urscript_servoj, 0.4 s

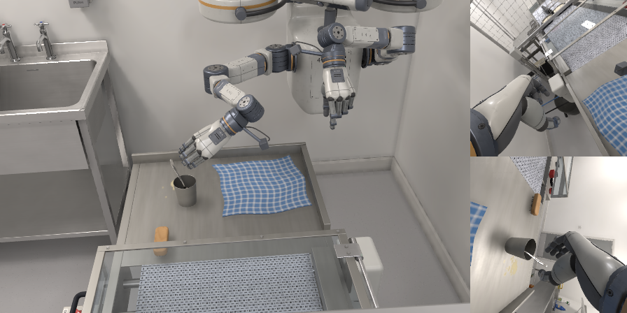R joints 96 55 -90 80 37 -105 33, 481 -470 1045, -43 -58 -70, 81 -58 -2, 42, tips 15 20 125, 21 76 126, 4 77 126, -12 76 122, -28 79 109. L joints 120 -2 -88 65 82 -89 70, 500 -92 1161, 1 -3 -100, -100 -5 -1, 34, tips 15 -12 124, 15 -79 125, 6 -44 74, -10 -40 66, -22 -39 60. Torso joints 553. Camera 1611 -376 1837, -82 2 -58, 5 100 -5
servoj([1.6690, 0.9630, -1.5709, 1.3903, 0.6407, -1.8260, 0.5838]) # right
rq_move(144) # right
set_thumb([0.015, 0.020, 0.125]) # right
set_index([0.021, 0.076, 0.126]) # right
set_middle([0.004, 0.077, 0.126]) # right
set_ring([-0.012, 0.076, 0.122]) # right
set_little([-0.028, 0.079, 0.109]) # right
servoj([2.0870, -0.0381, -1.5275, 1.1306, 1.4226, -1.5617, 1.2185]) # left
rq_move(165) # left
set_thumb([0.015, -0.012, 0.124]) # left
set_index([0.015, -0.079, 0.125]) # left
set_middle([0.006, -0.044, 0.074]) # left
set_ring([-0.010, -0.040, 0.066]) # left
set_little([-0.022, -0.039, 0.060]) # left
set_torso([0.553])

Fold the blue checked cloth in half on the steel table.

servoj([1.6472, 1.1430, -1.4620, 1.6160, 0.8287, -1.6995, 0.5647]) # right
rq_move(151) # right
set_thumb([0.015, 0.020, 0.124]) # right
set_index([0.021, 0.074, 0.125]) # right
set_middle([0.004, 0.074, 0.125]) # right
set_ring([-0.012, 0.075, 0.122]) # right
set_little([-0.028, 0.078, 0.109]) # right
servoj([2.0238, -0.0693, -1.5750, 1.2814, 1.3715, -1.5343, 1.4575]) # left
rq_move(170) # left
set_thumb([0.015, -0.015, 0.124]) # left
set_index([0.015, -0.080, 0.125]) # left
set_middle([0.006, -0.044, 0.075]) # left
set_ring([-0.010, -0.040, 0.067]) # left
set_little([-0.021, -0.039, 0.060]) # left
